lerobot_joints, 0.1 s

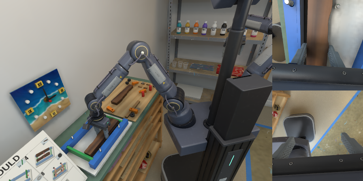R joints -19 -11 -16 100 -23 91 3, 312 -316 1136, 0 0 -100, 0 -100 0, 110. L joints 62 13 -40 97 14 54 35, 24 620 925, -1 0 -100, 63 78 0, 48. Torso joints 496. Base. Camera -591 507 1591, 82 -12 -56, -20 -98 -7
{"right_j1.pos": -19.0, "right_j2.pos": -10.8, "right_j3.pos": -15.9, "right_j4.pos": 100.2, "right_j5.pos": -22.9, "right_j6.pos": 91.4, "right_j7.pos": 3.2, "right_grip.pos": 100, "left_j1.pos": 62.0, "left_j2.pos": 12.9, "left_j3.pos": -39.7, "left_j4.pos": 96.9, "left_j5.pos": 13.8, "left_j6.pos": 53.6, "left_j7.pos": 35.5, "left_grip.pos": 44, "t1.pos": 495.6, "forward.pos": 0.0, "left.pos": 0.0, "turn_left.pos": 0.0}

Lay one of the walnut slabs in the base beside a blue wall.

{"right_j1.pos": -19.0, "right_j2.pos": -10.8, "right_j3.pos": -15.9, "right_j4.pos": 100.2, "right_j5.pos": -22.9, "right_j6.pos": 91.4, "right_j7.pos": 3.2, "right_grip.pos": 100, "left_j1.pos": 64.6, "left_j2.pos": 13.1, "left_j3.pos": -36.7, "left_j4.pos": 97.3, "left_j5.pos": 13.3, "left_j6.pos": 52.6, "left_j7.pos": 35.9, "left_grip.pos": 35, "t1.pos": 495.5, "forward.pos": 0.0, "left.pos": 0.0, "turn_left.pos": 0.0}
